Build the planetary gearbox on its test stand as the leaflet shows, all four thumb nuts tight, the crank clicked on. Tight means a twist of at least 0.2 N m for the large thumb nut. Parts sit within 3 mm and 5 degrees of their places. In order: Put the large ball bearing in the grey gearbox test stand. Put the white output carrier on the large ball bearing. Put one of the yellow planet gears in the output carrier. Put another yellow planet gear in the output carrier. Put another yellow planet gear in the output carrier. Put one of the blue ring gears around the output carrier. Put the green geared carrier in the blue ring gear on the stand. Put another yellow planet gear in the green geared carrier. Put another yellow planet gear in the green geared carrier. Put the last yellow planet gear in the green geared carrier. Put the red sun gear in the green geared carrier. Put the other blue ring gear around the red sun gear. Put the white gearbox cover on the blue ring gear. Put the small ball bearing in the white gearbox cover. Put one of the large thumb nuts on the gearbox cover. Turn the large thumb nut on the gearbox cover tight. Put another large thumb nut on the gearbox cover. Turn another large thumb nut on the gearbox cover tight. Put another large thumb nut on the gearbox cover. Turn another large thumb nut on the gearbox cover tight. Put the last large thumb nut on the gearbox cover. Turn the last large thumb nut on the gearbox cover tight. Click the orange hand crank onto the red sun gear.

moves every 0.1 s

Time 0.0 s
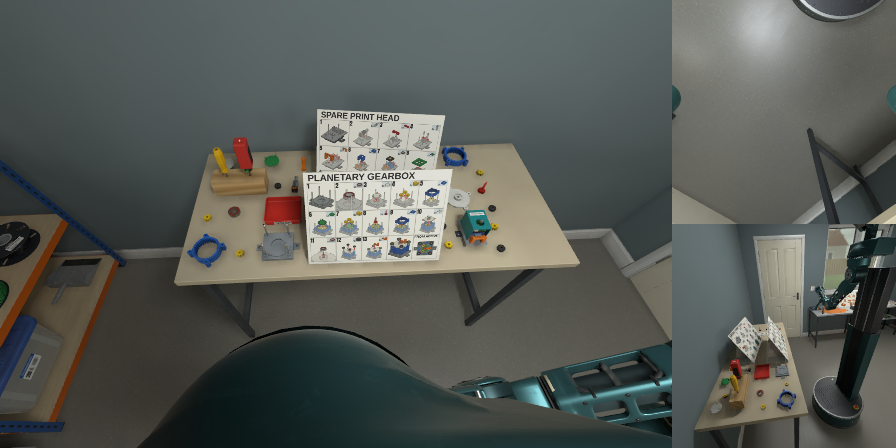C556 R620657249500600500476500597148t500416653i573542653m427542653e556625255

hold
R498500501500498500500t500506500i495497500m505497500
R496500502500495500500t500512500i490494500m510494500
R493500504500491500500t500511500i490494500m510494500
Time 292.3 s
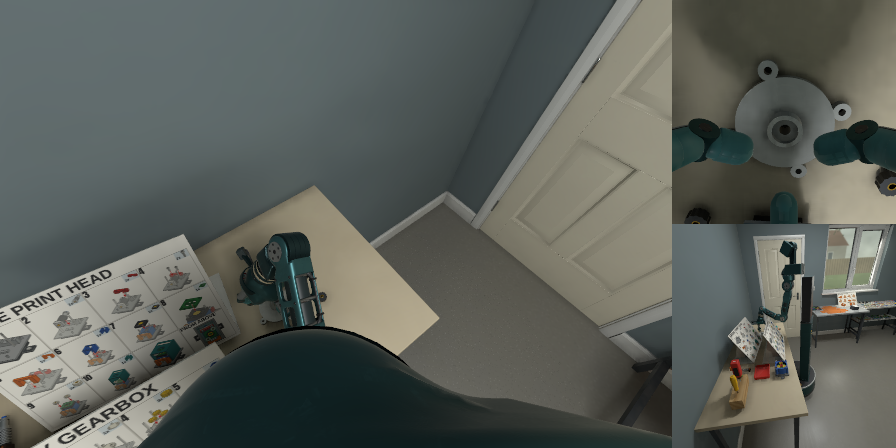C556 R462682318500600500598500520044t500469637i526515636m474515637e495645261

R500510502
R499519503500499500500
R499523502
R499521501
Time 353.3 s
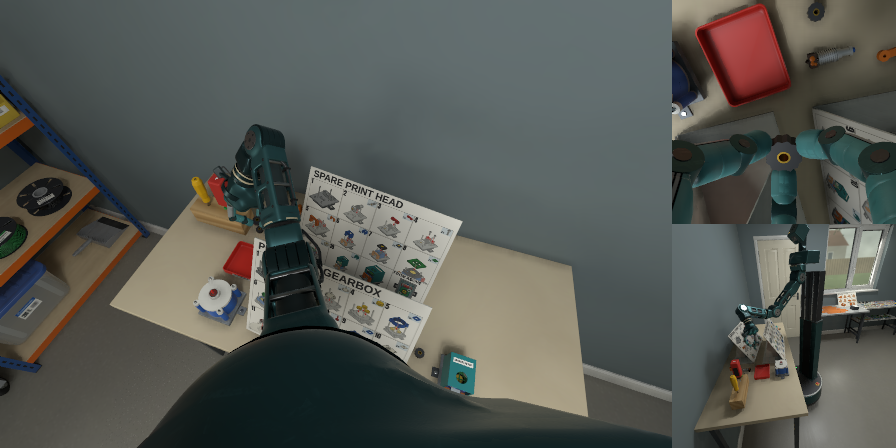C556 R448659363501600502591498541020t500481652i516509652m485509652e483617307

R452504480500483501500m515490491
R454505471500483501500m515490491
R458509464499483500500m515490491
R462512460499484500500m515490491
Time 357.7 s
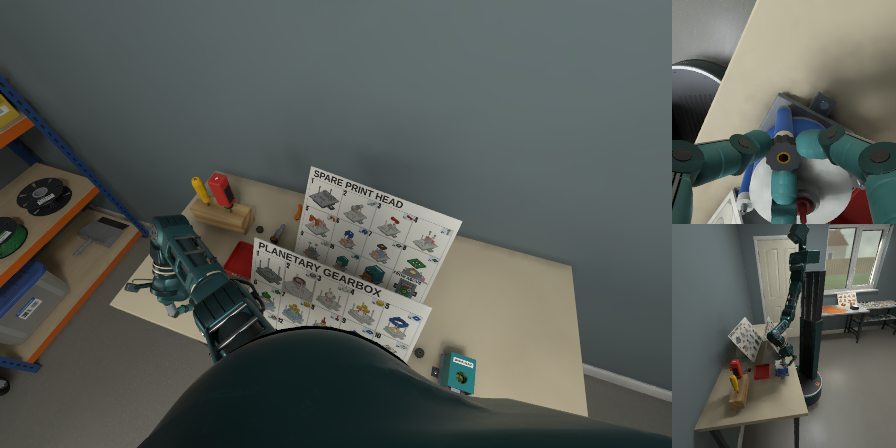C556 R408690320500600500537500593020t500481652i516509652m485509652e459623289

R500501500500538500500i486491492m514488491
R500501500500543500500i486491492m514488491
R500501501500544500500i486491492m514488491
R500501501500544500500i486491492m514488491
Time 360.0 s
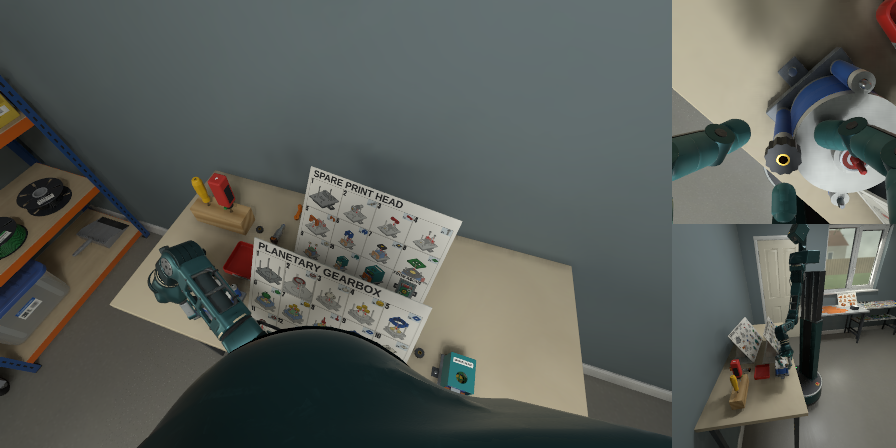C556 R408690320500600500600500498057t500462653i531518653m468519652e472638273

Rt500487500i513508500m488507500
hold
hold
hold
R499500499
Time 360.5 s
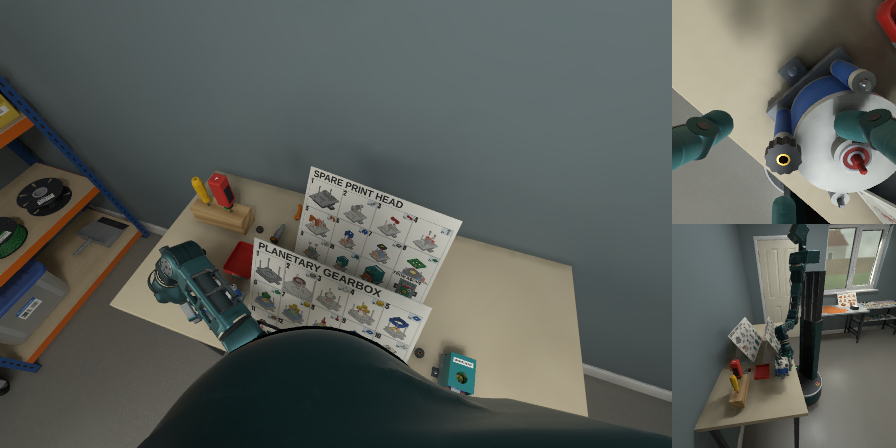C556 R408690320500600500600500498079t500452652i541524652m459524652e472638273

R497500496
R496500493
R495500491
R494500491
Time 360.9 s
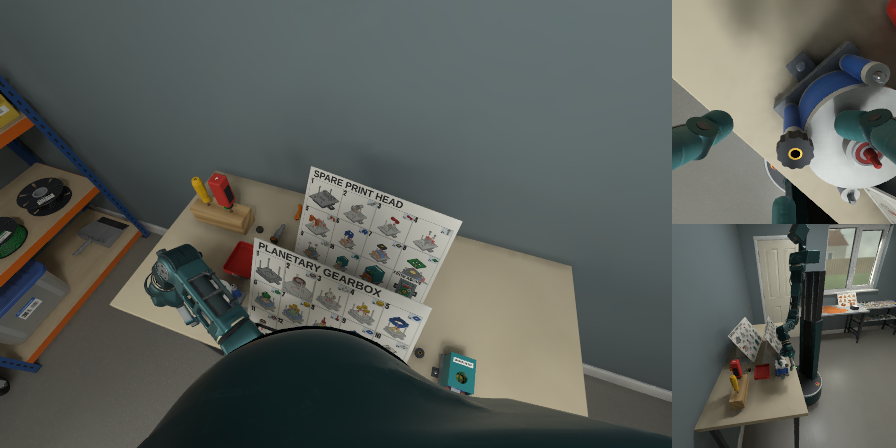C556 R407691318500600500600500498079t500452652i541524652m458524652e472638271

R494499492
R496499494
hold
hold
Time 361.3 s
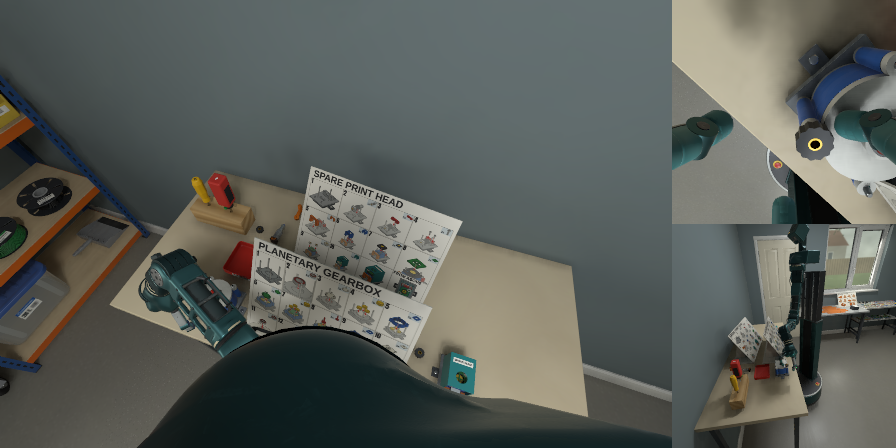C556 R405690315500600500600500498079t500452652i541524652m458524652e471638270

hold
R485500498
R475500496
R489500496
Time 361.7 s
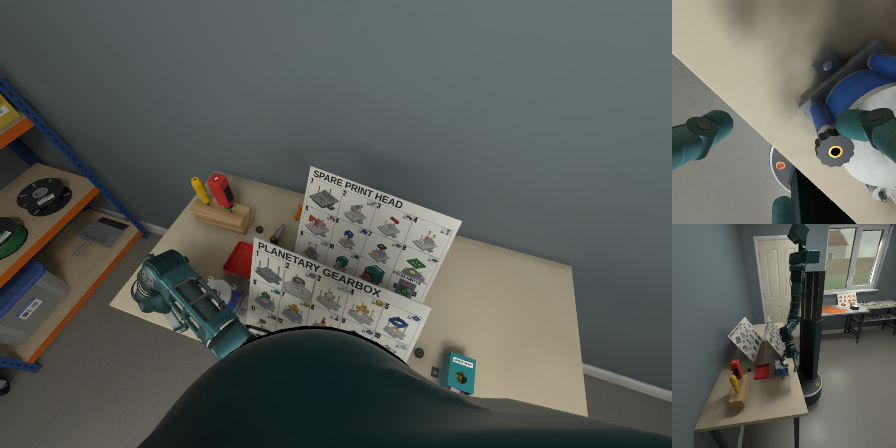C556 R399690314500600500600500498080t500452652i542524652m458524652e467636271

R512500496
R522500489
R519500479
R506500473
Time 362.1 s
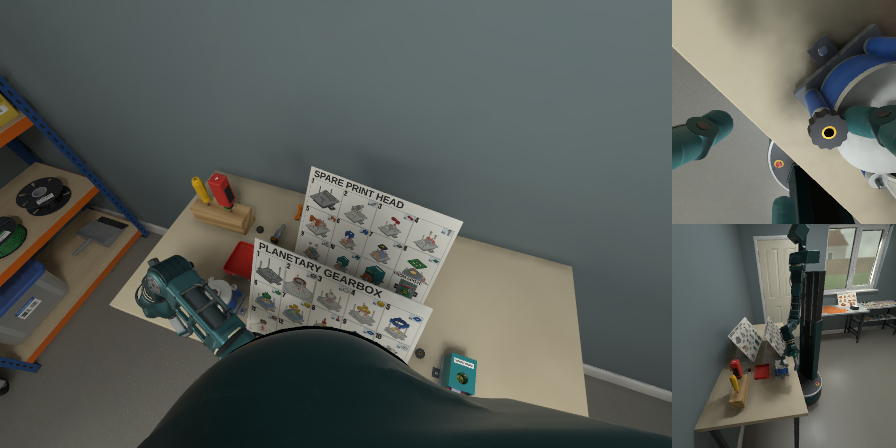C556 R405690310500600500600500498084t500452652i547527652m458524652e473640266

R491500473i493496500
R478500483i493496500
R472501496i493496500
R476501511i499499500
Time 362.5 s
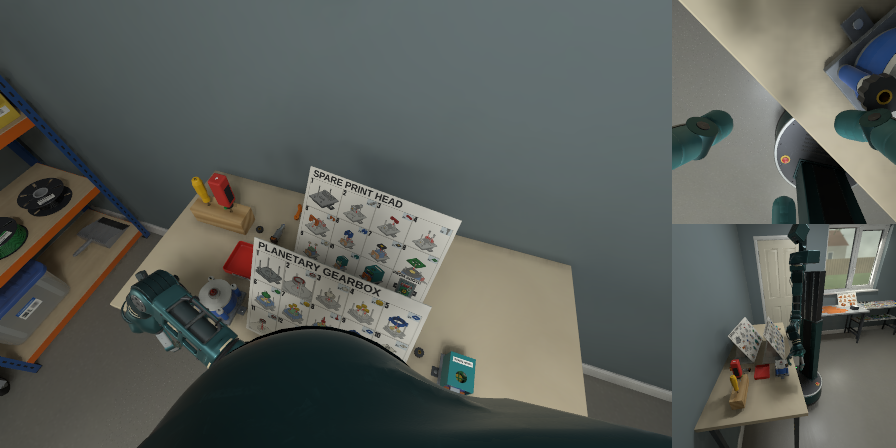C556 R399690304500600500600500498079t500452652i541523652m458524652e470639266

R486500521
R500499525i502501500
R511499523
R520499513
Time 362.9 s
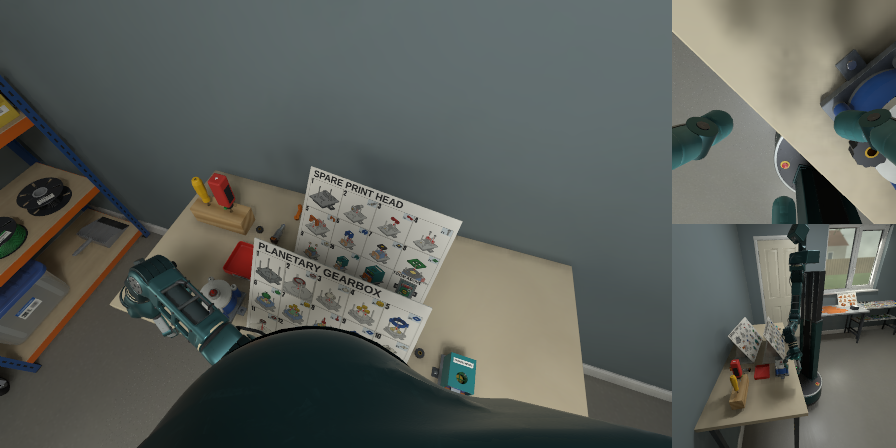C556 R397691312500600500600500498079t500452652i541524652m458524652e466636271

R524499503500500500500
R522501489
R517501478
R505500473
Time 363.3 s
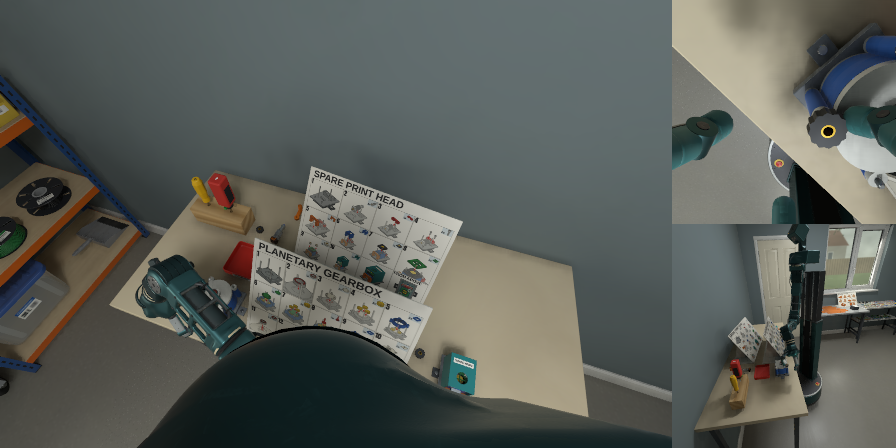C556 R406690310500600500600500498084t500452652i547527653m458524652e473640266

R491500474i493496499
R478500483
R472500495i492496499
R475500510i498499500
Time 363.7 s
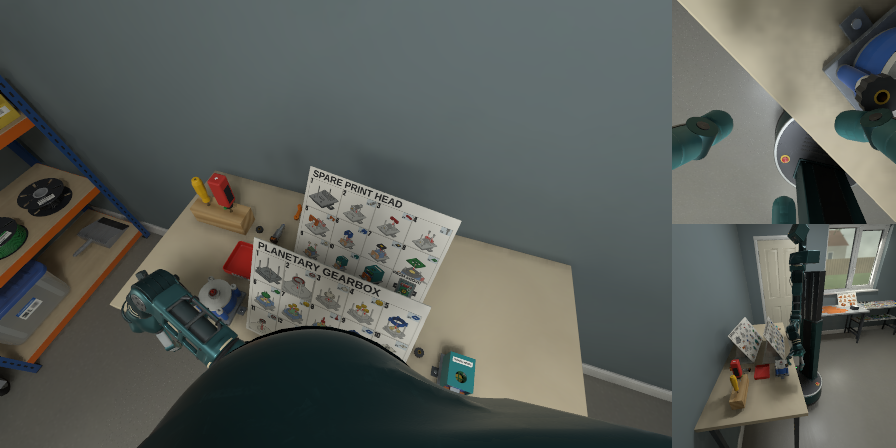C556 R400690304500600500600500498079t500452652i541524652m458524652e470639266

R484501521i501500500
R499500525i502501501
R511499523
R521499513
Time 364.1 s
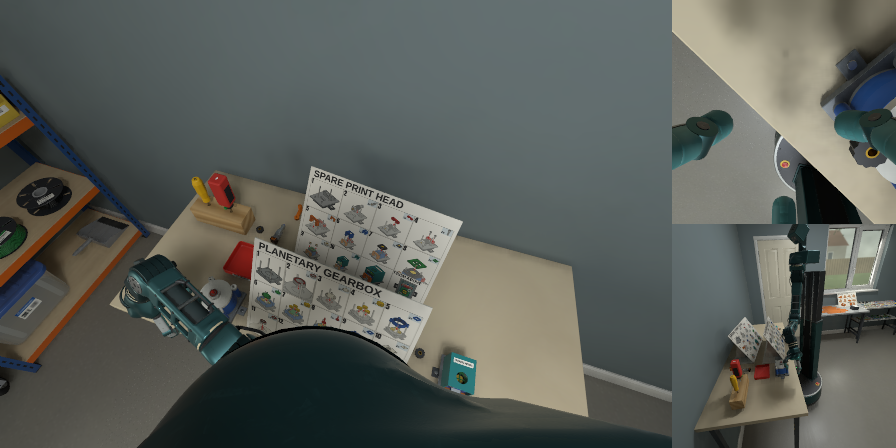C556 R397691312500600500600500498079t500452652i541524652m458524652e466636271

R524499502
R522501489
R517501479
R505501473
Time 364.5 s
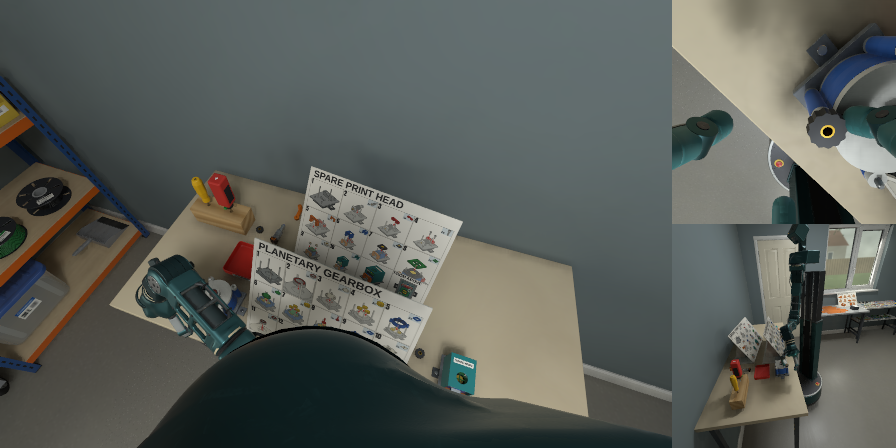C556 R406690310500600500600500498083t500452652i547527653m458524652e473640267

R491500473i494496499
R478499483i493496499
R472500495i493496499
R475501510i498499500
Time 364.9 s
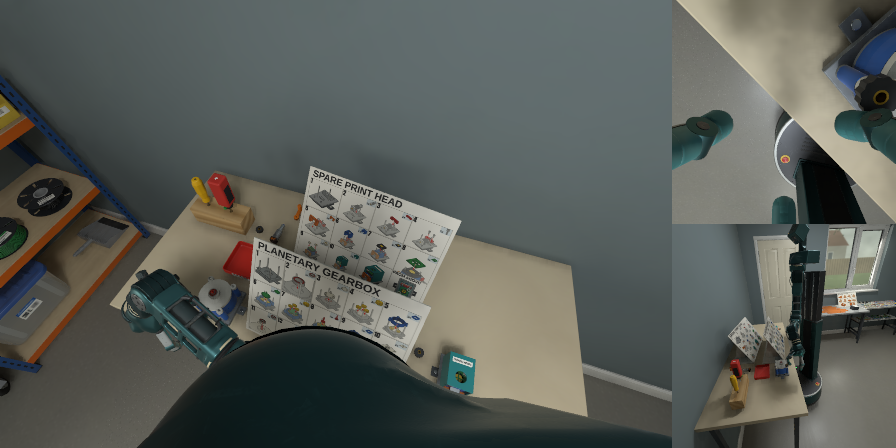C556 R400690304500600500600500498079t500452652i541524652m458524652e470639266

R483501519i501500500
R493499515
hold
hold
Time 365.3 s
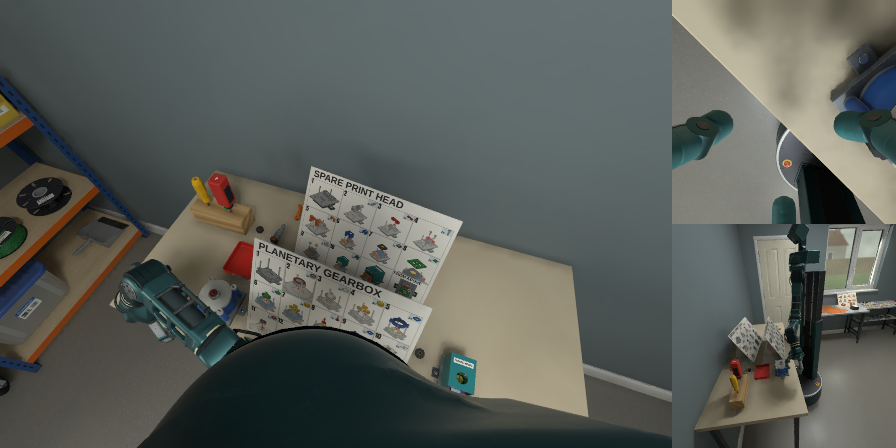C556 R394690309500600500600500498079t500452652i541524652m458524652e465636269

R500500499
hold
R500500502
R506500510
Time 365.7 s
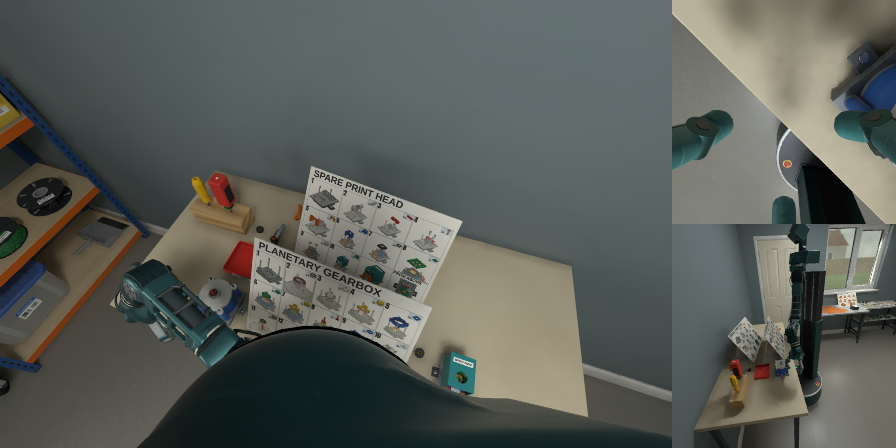C556 R395691309500600500600500498079t500452652i541524652m458524652e466636270

R513500518
R521500514
R524499503
R522500489
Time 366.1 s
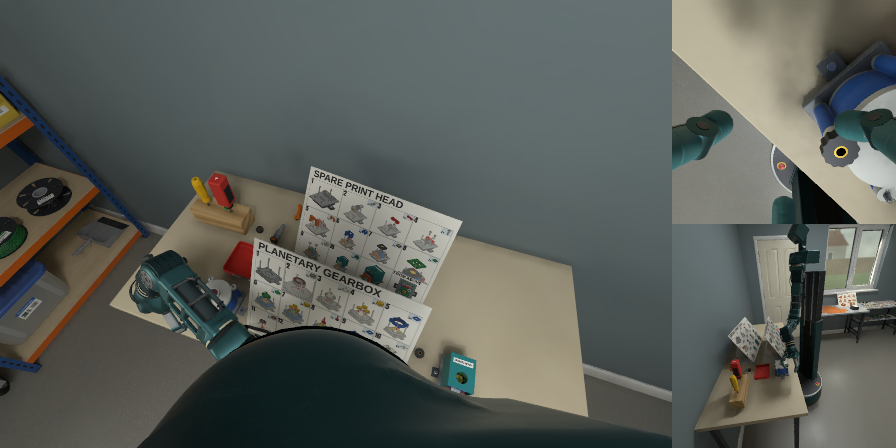C556 R402690314499600500600501498080t500452652i542524652m458524652e470637270

R517501478
R504501472i497498500
R491500473i494497500
R478499484i494496500
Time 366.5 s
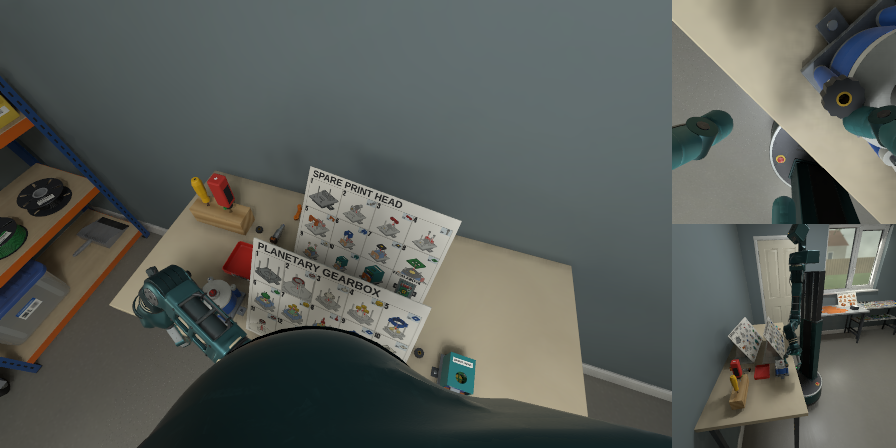C556 R404690305500600500600500498082t500452652i545526652m458524652e473641265

R472500496i494496500
R476501511i499499500
R485501521
R498499524i501501500
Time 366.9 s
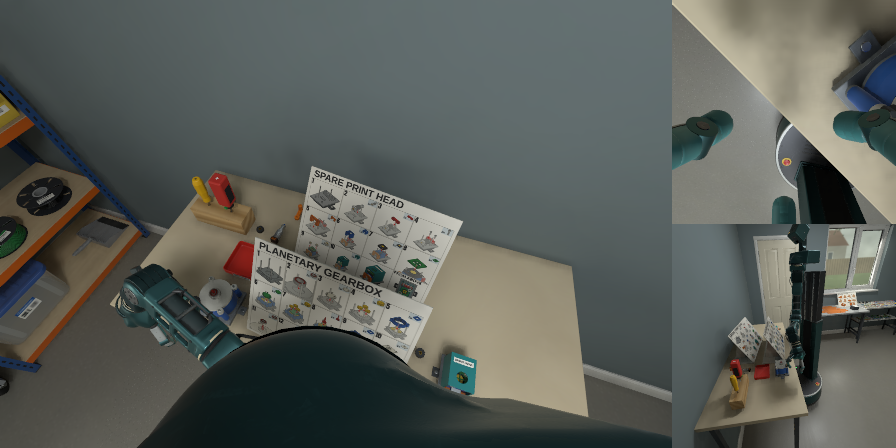C556 R396691308500600500600500498079t500452652i541523652m458524652e467637269

R510499522
R521500513
R525500503
R523500490
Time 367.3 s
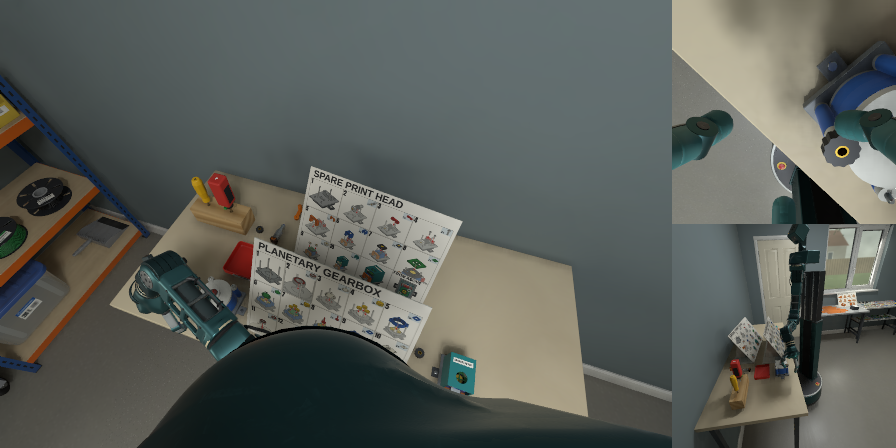C556 R401690314499600500600501498080t500452652i543525652m458524652e470637270

R517501478
R504500472
R491500473i494497500
R478499483i493496500
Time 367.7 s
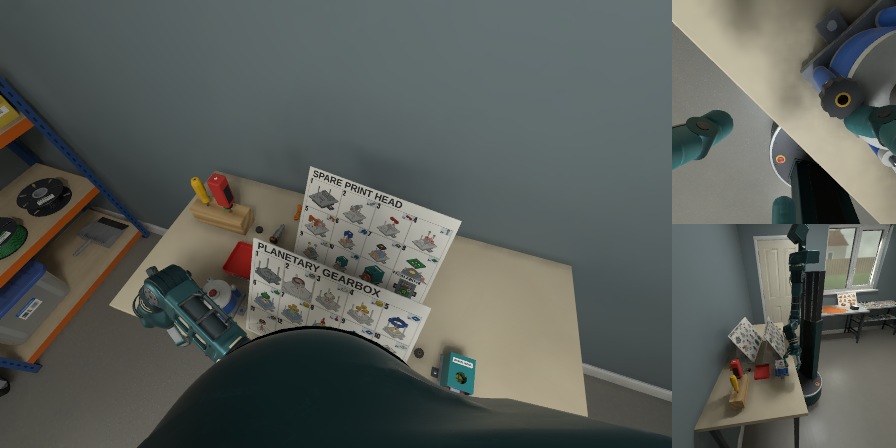C556 R404691305500600500600500498083t500452652i546527652m458524652e473641265

R472500496i493496500
R475501510i497499500
R485501520i501500500
R499499525
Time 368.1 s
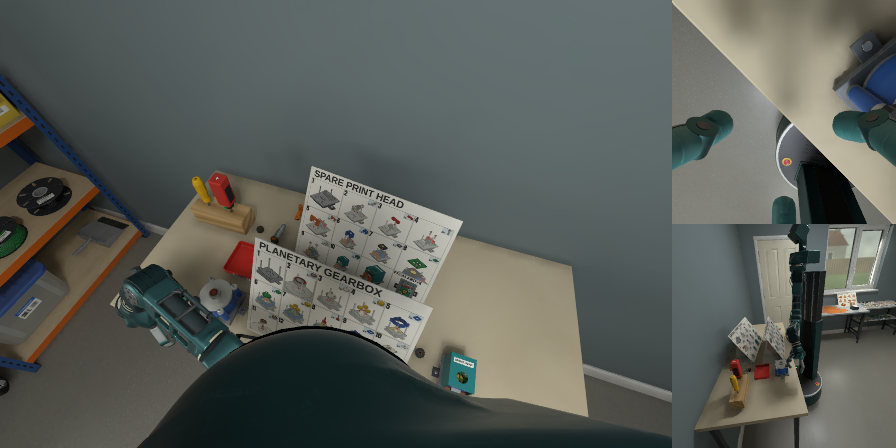C556 R396691307500600500600500498078t500452652i540523652m458524652e467637269

R511499523
R521499513
R524499502
R522500489
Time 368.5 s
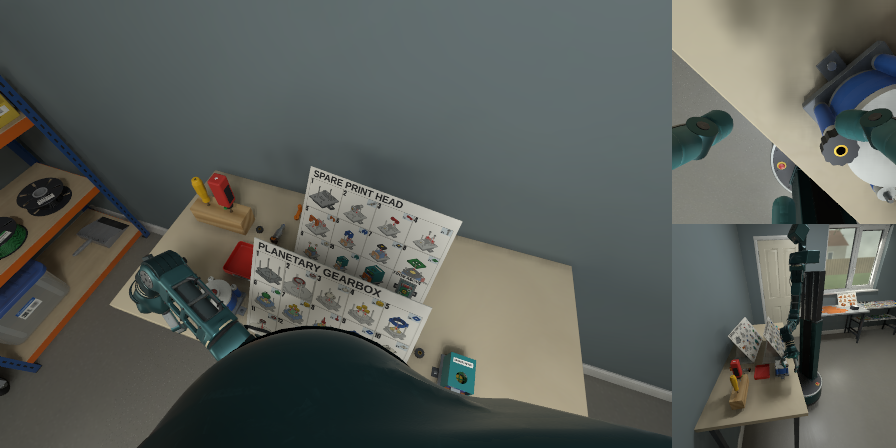C556 R400690314499600500600501498079t500452652i542524653m458524652e469637270

R517501478
R505501473
R491500474i494496499
R478500483i493496499
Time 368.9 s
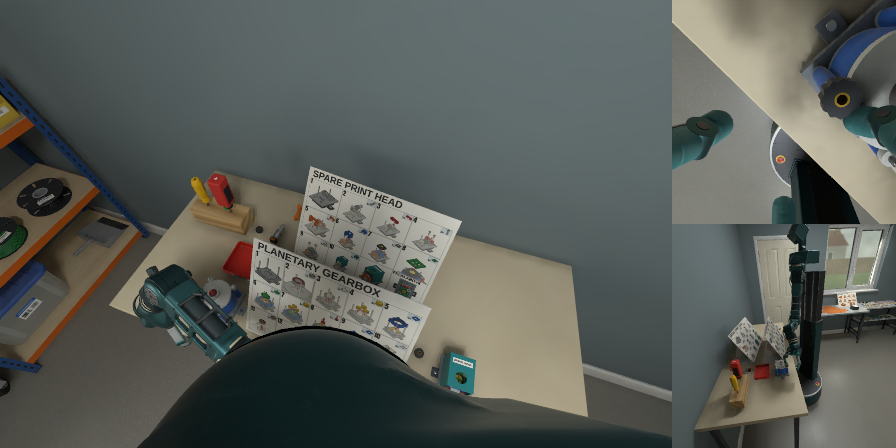C556 R404690305500600500600500498083t500452652i546527653m458524652e473641265

R472500495i493496499
R475501510i498499500
R483500519i501500500
R493499515i502501501
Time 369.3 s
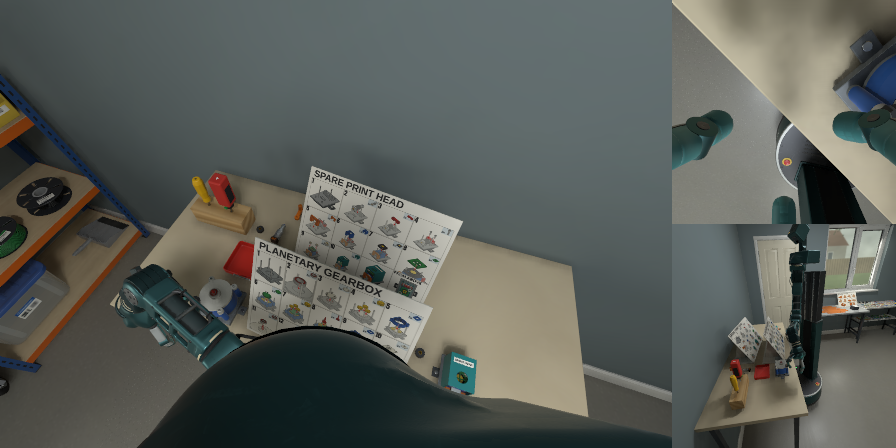C556 R395691307500600500600500498078t500452652i540523652m458524652e467637268

hold
hold
R500500499
R500501501
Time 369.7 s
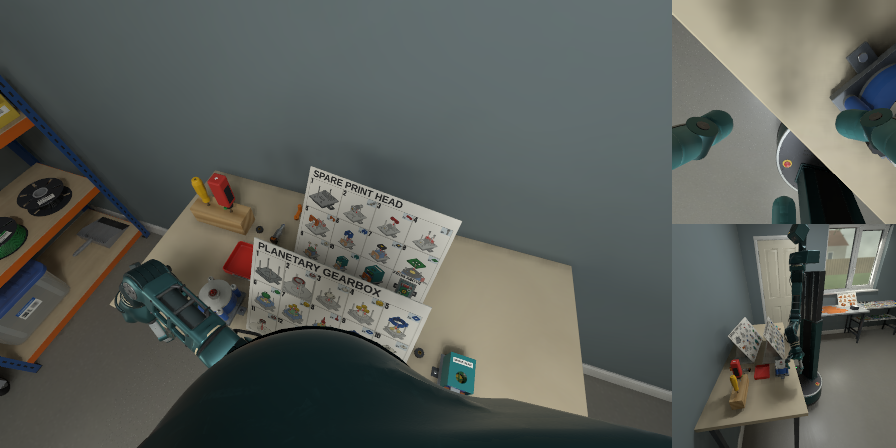C556 R394690309500600500600500498080t500452652i542524653m458524652e465636270

R505501510
R512500518
R521499514
R525499503
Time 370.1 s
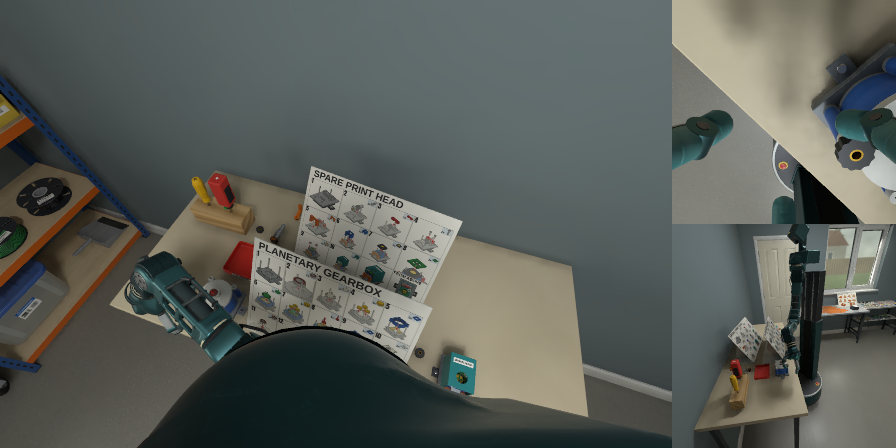C556 R399691314500600500600500498080t500452652i542524653m458524652e468636271

R523500490
R516501478
R504501473
R490500474i494496499
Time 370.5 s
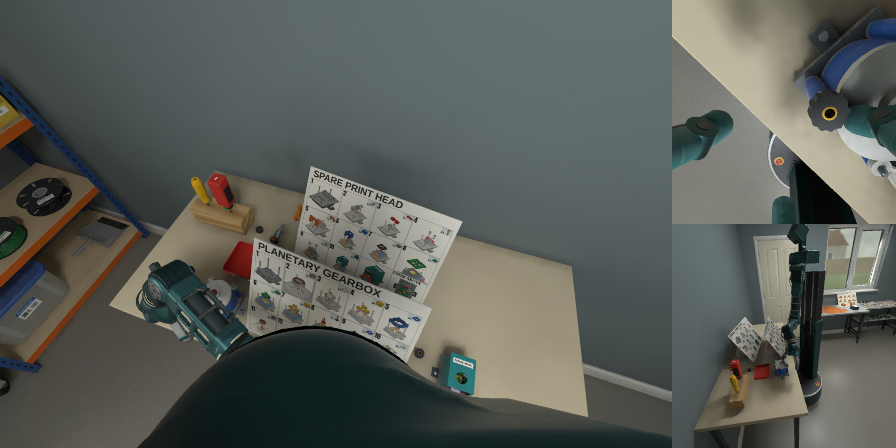C556 R405691307500600500600500498083t500452652i547527653m458524652e474640265

R478499484i493496499
R472500496i493496499
R476501510i498499500
R485501520i501500500
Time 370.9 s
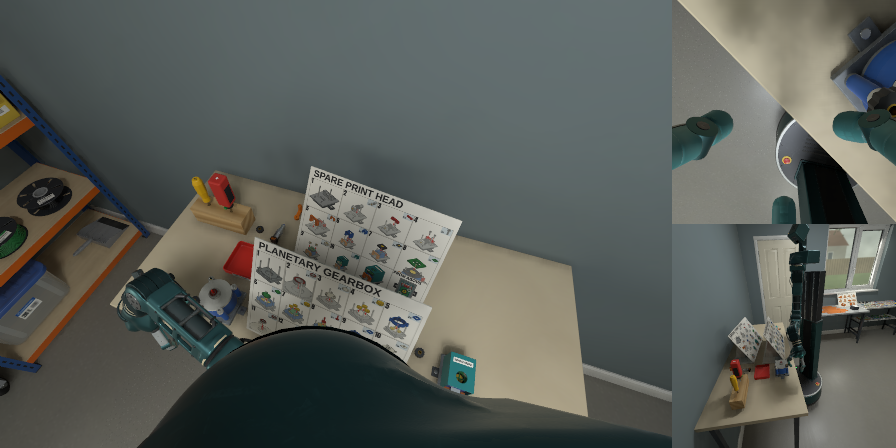C556 R398691304500600500600500498078t500452652i540523652m458524652e468638267

R498499524
R510499523
R521500513
R525499503
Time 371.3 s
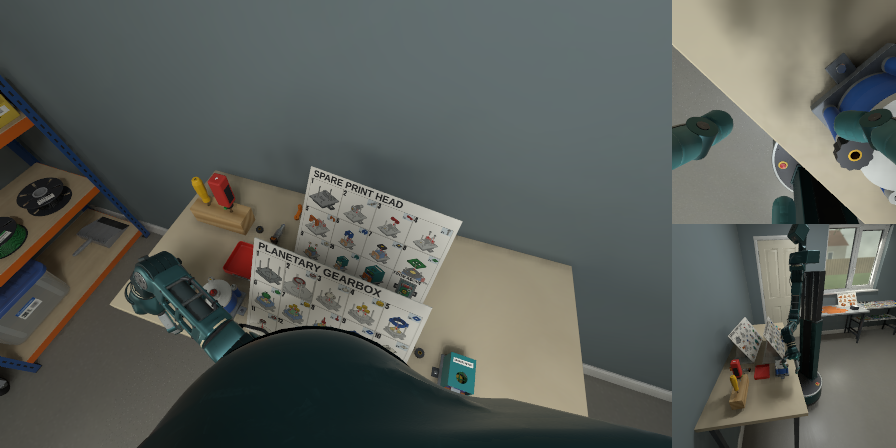C556 R399691314500600500600500498079t500452652i541524652m458524652e467636271

R522500489
R517501478i499500500
R504501472
R491500473i494497500
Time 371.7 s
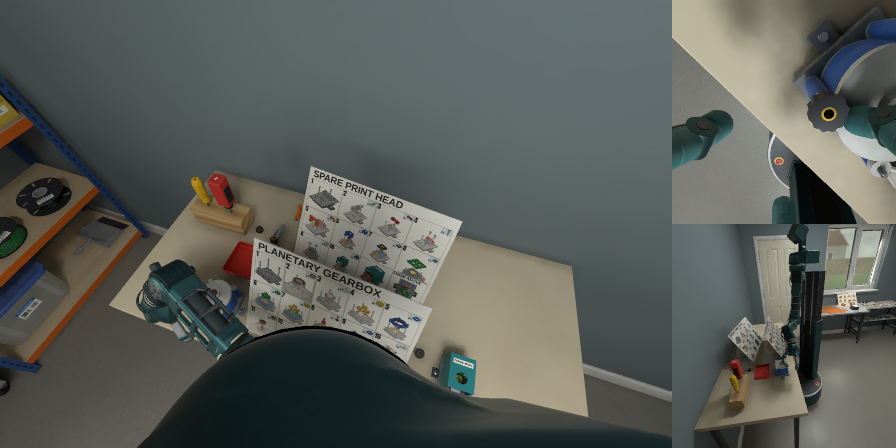C556 R405691307500600500600500498083t500452652i547527652m458524652e474640265

R478499483i493496500
R472500496i493496500
R475501511i498499500
R485501521i501501500
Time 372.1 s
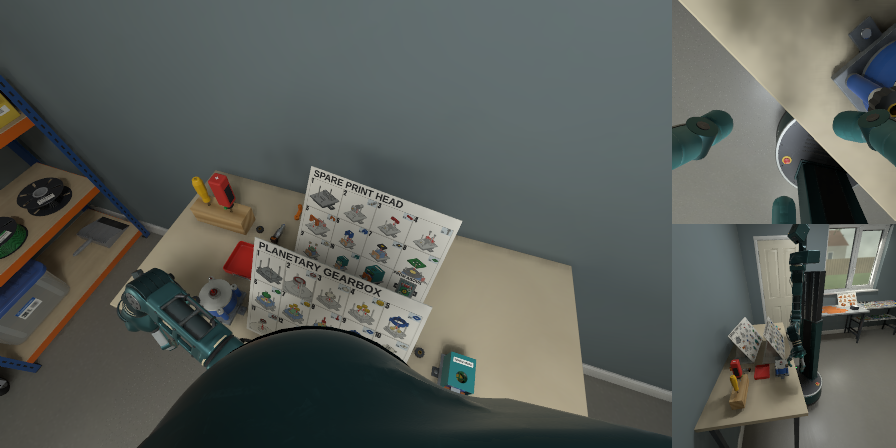C556 R398691304500600500600500498078t500452652i540523652m458524652e468638267

R499499524
R511499522
R521499513
R524499503
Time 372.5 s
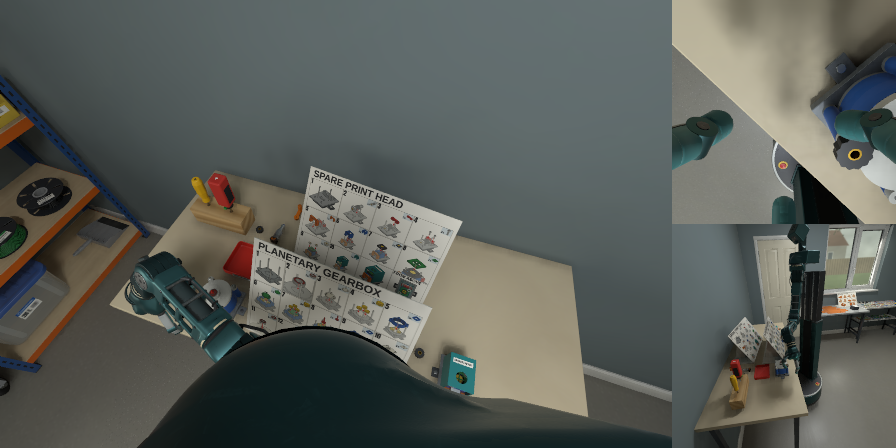C556 R399691314500600500600500498079t500452652i542524652m458524652e467636271

R522501490
R518501479
R513501479
R508500487i494497500
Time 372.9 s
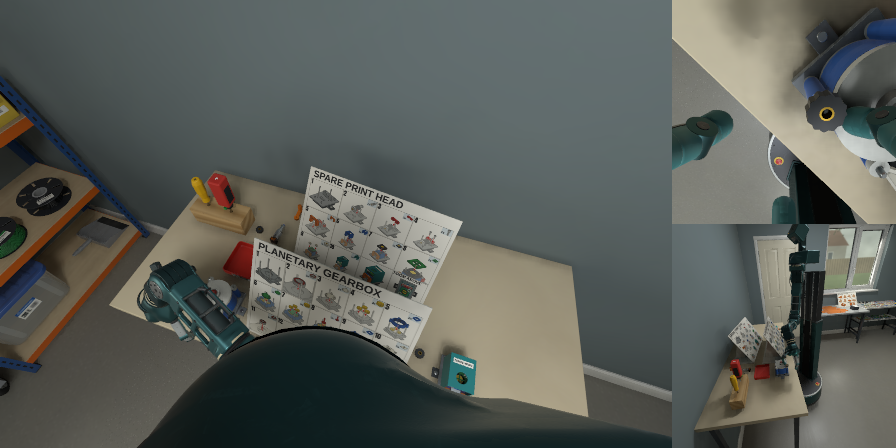C556 R407691308500600500600500498081t500452652i544526652m458524652e474641265

R505500503
R502501515i499499500
R495500520
R490500518
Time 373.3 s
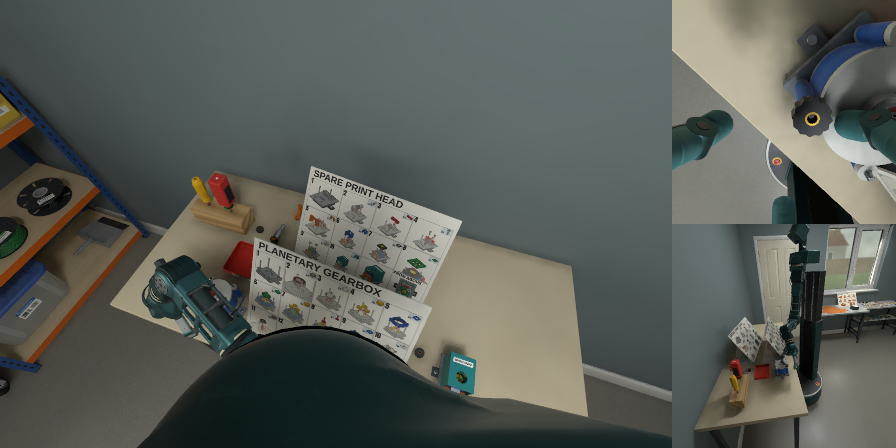C556 R407691312500600500600500498079t500452652i541524652m458524652e474640268

R491499510
hold
hold
hold
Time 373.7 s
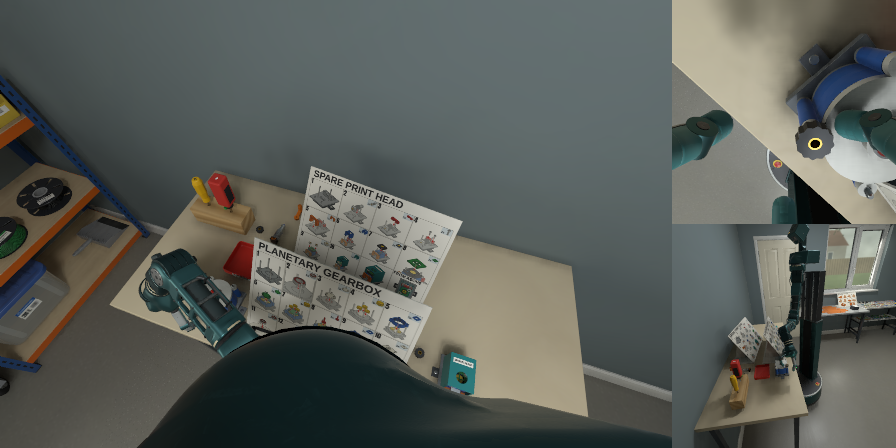C556 R405691315500600500600500498079t500452652i541524652m458524652e471638271

R486501498
R475501497
R489501497
R512501496
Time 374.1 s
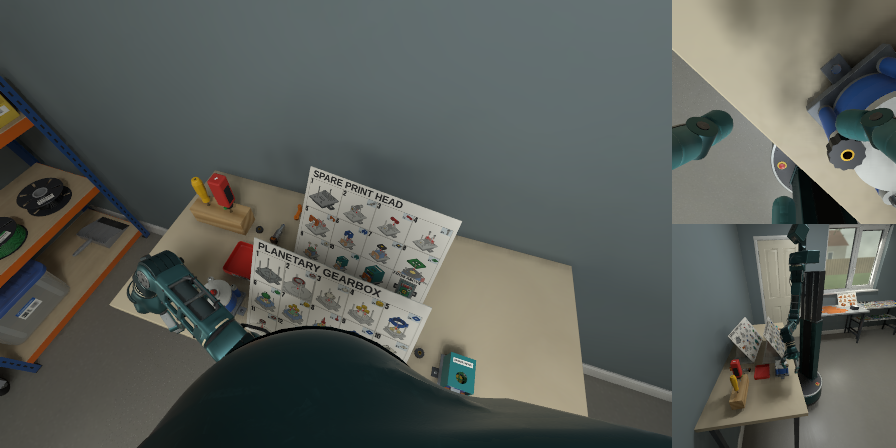C556 R399691314500600500600500498080t500452652i542524652m458524652e468636271

R522500488
R518499479
R506500473
R491500474i493496500
